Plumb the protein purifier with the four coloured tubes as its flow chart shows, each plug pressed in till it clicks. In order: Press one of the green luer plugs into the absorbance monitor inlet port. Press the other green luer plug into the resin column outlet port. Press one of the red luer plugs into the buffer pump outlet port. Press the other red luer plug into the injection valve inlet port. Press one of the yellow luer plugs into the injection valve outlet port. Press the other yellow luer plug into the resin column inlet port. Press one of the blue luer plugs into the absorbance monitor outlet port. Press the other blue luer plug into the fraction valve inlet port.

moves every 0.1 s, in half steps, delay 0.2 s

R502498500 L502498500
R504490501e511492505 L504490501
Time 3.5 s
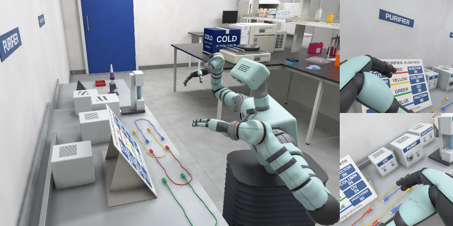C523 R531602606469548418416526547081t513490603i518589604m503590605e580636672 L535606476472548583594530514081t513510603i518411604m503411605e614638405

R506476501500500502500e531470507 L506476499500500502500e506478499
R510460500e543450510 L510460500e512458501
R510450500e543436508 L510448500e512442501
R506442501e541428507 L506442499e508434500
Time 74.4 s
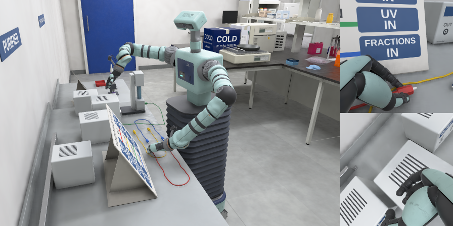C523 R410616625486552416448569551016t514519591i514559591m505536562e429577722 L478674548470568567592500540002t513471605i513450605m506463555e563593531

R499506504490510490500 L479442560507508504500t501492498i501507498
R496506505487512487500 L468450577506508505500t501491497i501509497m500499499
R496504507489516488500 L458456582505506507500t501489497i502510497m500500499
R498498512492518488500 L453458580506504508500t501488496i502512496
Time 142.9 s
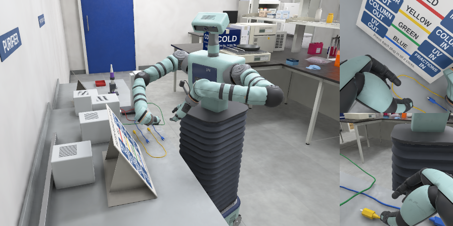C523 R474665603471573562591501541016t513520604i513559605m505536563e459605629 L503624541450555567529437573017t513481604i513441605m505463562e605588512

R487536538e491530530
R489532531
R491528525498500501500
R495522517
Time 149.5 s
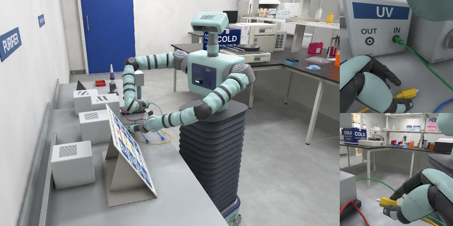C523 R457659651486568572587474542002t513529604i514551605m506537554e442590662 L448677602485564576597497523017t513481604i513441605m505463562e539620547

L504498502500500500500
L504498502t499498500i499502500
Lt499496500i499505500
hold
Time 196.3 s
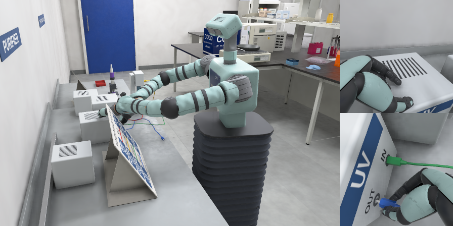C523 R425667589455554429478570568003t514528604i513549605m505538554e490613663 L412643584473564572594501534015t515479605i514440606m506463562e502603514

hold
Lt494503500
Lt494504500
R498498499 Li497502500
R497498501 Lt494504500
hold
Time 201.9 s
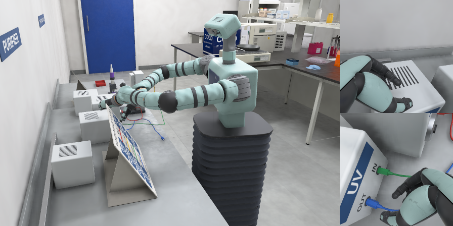C523 R432655597462556427475570567015t513520605i513559605m505536560e492605674 L415630586477564574593493535015t513480605i513441605m506464562e501595511

R542450537499468497500 L540416467520512484500
R545466542496468501500 L543426447521516486500
R545478542494470504500 L547440433520518490500
R544482540496472507500 L550454424518516496500
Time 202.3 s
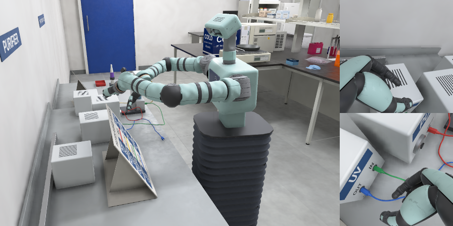C523 R443641606482556419461572558016t513519605i513559605m505536562e499594690 L425609580492553585593474525015t513480605i513441605m506464563e505583497

R542486537496476507500 L553466416515514499500
R541490535496478507500 L554478413513512500500
R540492532497478509500 L555488411509510499500
R541496530499478510500 L553494410506508500500
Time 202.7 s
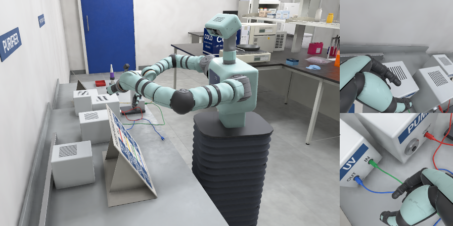C523 R452639614494553415447570547016t513519605i513559605m505536562e509591701 L436601562501543590595471513015t513480605i513441605m506464563e516585479

R541496530499480510500 L552496412504506501500
R543496529501482509500 L554496413500506500500
R547496528503482511500 L556496413498504499500
R549492529503482511500 L559494416496502499500
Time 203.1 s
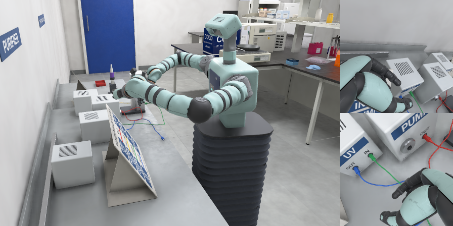C523 R461638621503552415435566538016t513519605i513559605m505536562e519587709 L447600543505541591595471508015t513480605i513441605m506464563e530587466

R552488528503484511500 L557492422494502500500
R551486525503486509500 L554490432492502499500
R543488523503488509500 L547488442492502497500
R536488518504490508500 L538488454495500496500
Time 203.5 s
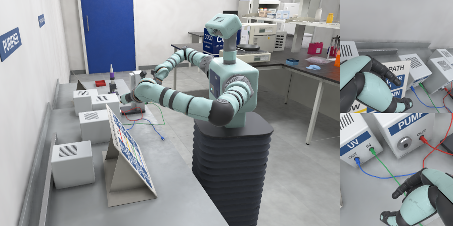C523 R472636627508555417425558531016t513519605i513559605m505536562e530579714 L460599526505545589595471509015t513480605i513441605m506464563e546583457

R523490512503492505500 L525492470496500499500
R511494504 L511496487
R504498501
hold
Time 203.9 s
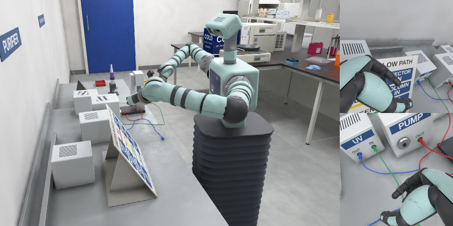C523 R478635630510557418421554528016t513519605i513559605m505536562e535575715 L465598519506547588595470510015t513480605i513441605m506464563e553580455

hold
hold
hold
R504496501
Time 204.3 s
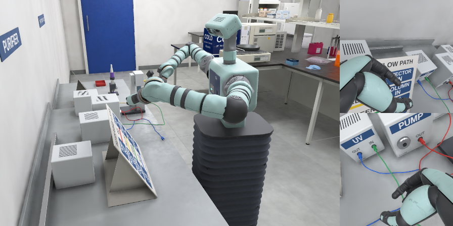C523 R478635630510557418421555528016t513519605i513559605m505536562e535575715 L465598519506548588595470510015t513480605i513441605m506464563e553580455

hold
hold
B500501500
B501508503
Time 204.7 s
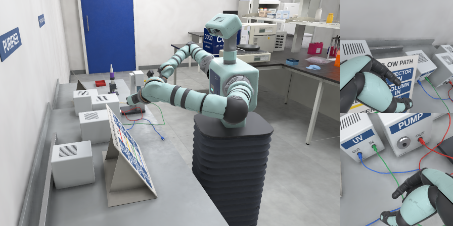C523 R478635630510557418421555528016t513519605i513559605m505536562e535574715 L465598519506548588595470510015t513480605i513441605m506464563e553580455

B504521507
R503496491 B506534511
B507545515
B508553518
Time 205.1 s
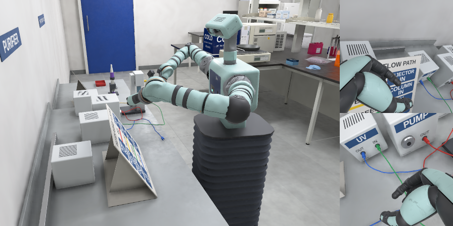C523 R477635621512556418421555526016t513519605i513559605m505536562e532575706 L466597510504548587595470512015t513480605i513441605m506464563e556580446

B509556519
L506496502 B509555519
B508550517
B507541514
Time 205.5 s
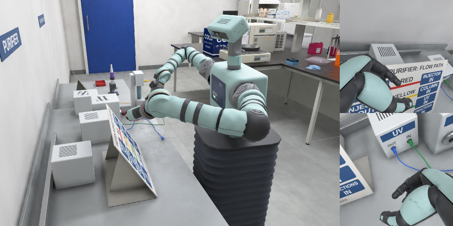C523 R475634588516557419419555522016t513519605i513559605m505536562e526574679 L470598476499547588594470517015t513480605i513441605m506464563e563580420

B505528510
B502514505
R501500513
hold
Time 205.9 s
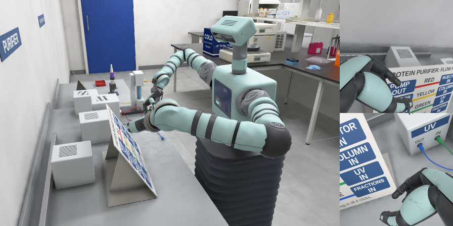C523 R475634571519557420419555520016t513519605i513559605m505536562e523574664 L474598459496547588593470520015t513480605i513441605m506464563e568580407

hold
hold
L502500490
hold
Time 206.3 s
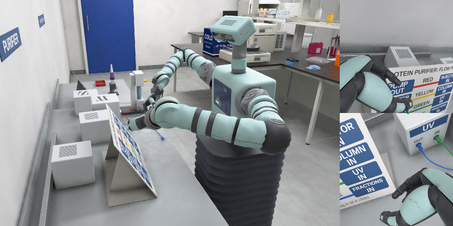C523 R475635574519556420419555519016t513519605i513559605m505536562e523574664 L474598462496548588593470520015t513480605i513441605m506464563e568580407

hold
hold
hold
R509516519499492508500 L501520492499498497500
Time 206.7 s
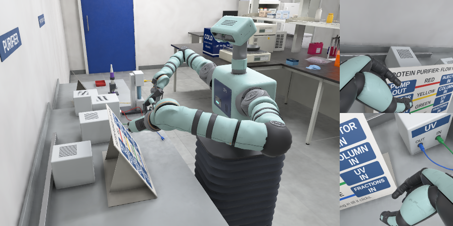C523 R475635572519557420419555520016t513519605i513559605m505536562e523574664 L474598461496547588593470520015t513480605i513441605m506464563e568580407

R514536533495484515500 L504546477498496495500
R516540538495480522500 L509558467495494491500
R517538536493480525500 L510560463493494490500
R514528528495484522500 L510544474495494491500
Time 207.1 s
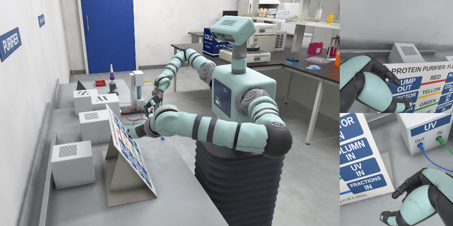C523 R477641579521557420412546509016t513519605i513559605m505536562e527573665 L474607457496549587592467523015t513480605i513441605m506464563e570582406

R509520519496490514500 L507526484496496494500
R506516516495492511500 L507520485498496495500
R505514513497492512500e495498498 L506518487498496495500
R506514516497492512500e490490493 L506518487496496494500
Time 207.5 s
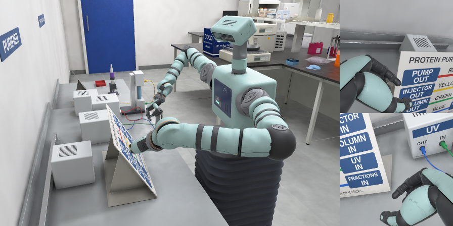C523 R479647583521556420406534499016t513519605i513559605m505536562e529573666 L476615452495552586589463527015t513480605i513441605m506464563e572583406

R510520522492488518500e491494496 L506528481494494493500
R515532529489482524500 L506540476493492490500
R516536533488478525500 L504546476493490486500
R514534533490478526500 L499550478493488486500
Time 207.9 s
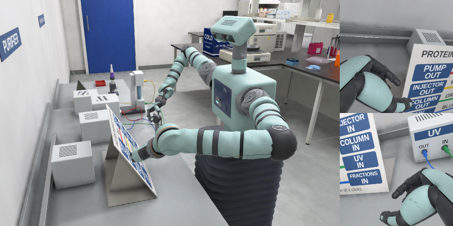C523 R480652588521555419403520488016t513519605i513559605m505536562e527572665 L476622447495555583585459533015t513480605i513441605m506464563e572584406

R514532528496478524500 L492550488494488489500
R513528525502480519500 L490550498496490489500
R512524523509484513500 L488546508500490491500
R511522520515486511500 L485540518502492495500
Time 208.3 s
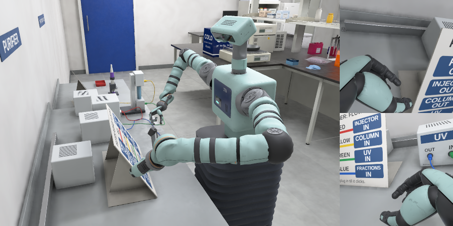C523 R483659595525556421404502471016t513519605i513559605m505536562e525577665 L475634444494558581578452541015t513480605i513441605m506464563e569587406

R509518519517490510500 L483534523503494497500
R508514517516494507500 L486526522503496497500
R507508510509496504500 L492514514
hold
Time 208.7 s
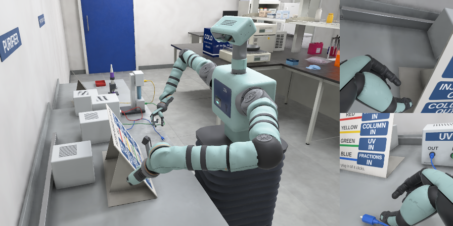C523 R485665599526566430407499464016t513519605i513559605m505536562e525577665 L471642449492556582574448543015t513480605i513441605m506464563e564592408

hold
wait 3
R501498498
hold
hold
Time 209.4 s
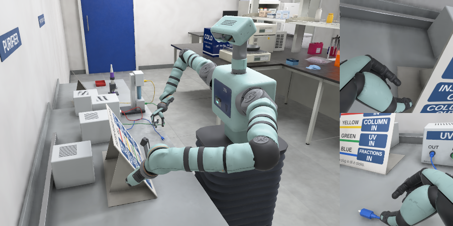C523 R485665599527567431407499463016t513519605i513559605m505536562e525577665 L470643449492556582574448543015t513480605i513441605m506464563e563593408

R507512484 L501496518
R515526467503500499500 L498494534
R518530460 L494496537
R517530462 L494496532
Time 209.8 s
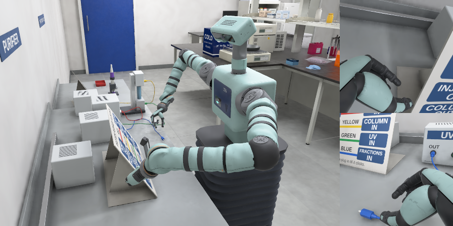C523 R486667597527567431407499463016t513519605i513559605m505536562e523580665 L470643452492556582574448543015t513480605i513441605m506464563e562593408

R515530467 L494496528
R512528475 L496496524
R509522484 L498498519
R507514490 L499498513
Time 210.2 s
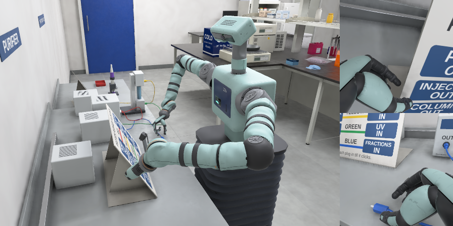C523 R489675589527568432407500463016t513519605i513559605m505536562e520588664 L468642459492556582574448543015t513480605i513441605m506464563e559594409

R504506495 L499496506
hold
Rt499500500
Rt499503500i500498500 Lt500496500i500503500
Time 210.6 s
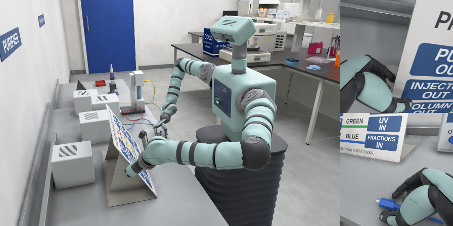C523 R490678587527568432407500463016t514520605i513559605m505536562e520591664 L468642461492556582574448543015t513480605i513441605m506464563e558594409

Rt499505500i500496500 Lt500493500i500505500
Li500505500
Rt499505500i500496500 Lt500494500i500505500
Rt499505500i500496500 Lt500494500i501505500
Ri500496500 Lt500495500i501505500
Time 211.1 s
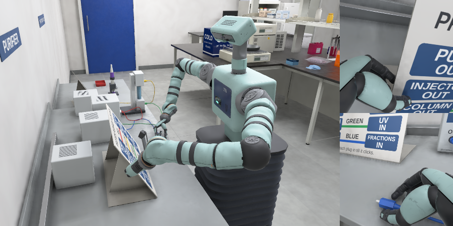C523 R490678587527568432407500463011t514523605i513557605m505536562e520591664 L468642461492556582574448543008t513475605i513445605m506464563e558594409

Rt499505500i500496500 Lt500495500i501506500
Rt499505500i500495500 Lt499494500i500505500
Rt498505500i500495500 Lt499494500i500505500
Rt498506500i500495500 Li501506500
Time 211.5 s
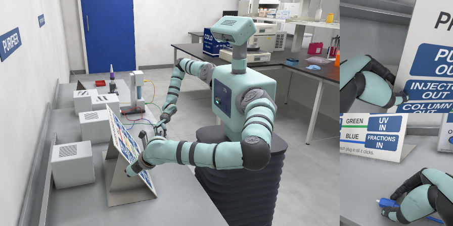C523 R489678587527568432407500463004t514528605i513553605m505536562e520591664 L468642461492556582574448543000t513469605i514451606m506464563e558594409

Rt499506498i500495498 Lt501495498i501504498
Rt500511496i502489496m500500498 Lt501490496i501509496m500500498
Rt500516493i502485493m500500497 Lt502485493i502514493m500500497
Rt500515494i502485494 Lt502484493
